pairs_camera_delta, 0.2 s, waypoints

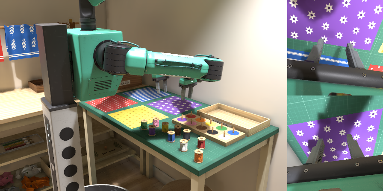R 252 10 1639, -6 91 40, -76 22 -61, 50. L 119 -31 1784, 12 97 19, -77 21 -61, 50. Base. Camera 1395, -2 -95 -31

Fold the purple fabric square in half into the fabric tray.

R: position x=+2 y=+15 z=+4 | L: position x=+2 y=+14 z=+5 | base forward=+0 left=+0 turn_left=+0.0
